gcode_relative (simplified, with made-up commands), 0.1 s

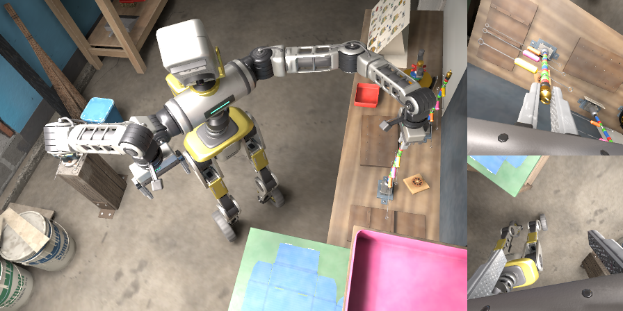R 298 -272 564, 0 0 -100, 0 -100 0, 110. L 534 407 351, 0 0 -100, -82 57 0, 15. Base. Camera 863 -241 1388, -52 16 -84, 55 82 -19

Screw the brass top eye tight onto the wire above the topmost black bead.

T1 G91 G1 X-0.1 Y-0.3 Z0.2
T2 G91 G1 X0.0 Y0.0 Z0.0 A-0.1 B0.0 C-8.3 S9.5
